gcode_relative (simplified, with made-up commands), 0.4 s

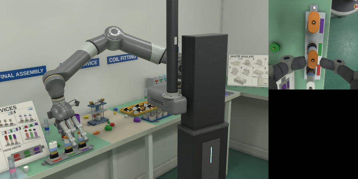R 169 599 895, 1 -14 -99, -97 -25 2, 26, tips 0 -26 158, 30 115 165, 0 23 160, -30 116 164. Base. Camera -1099 910 1434, 86 -46 -24, -48 -88 -3

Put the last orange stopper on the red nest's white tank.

G91 G1 X4.9 Y-5.5 Z21.7 A0.5 B-0.1 C0.0 S26.2
M100 (index) 0.0 3.0 -2.1
M100 (ring) 0.0 3.5 -2.8
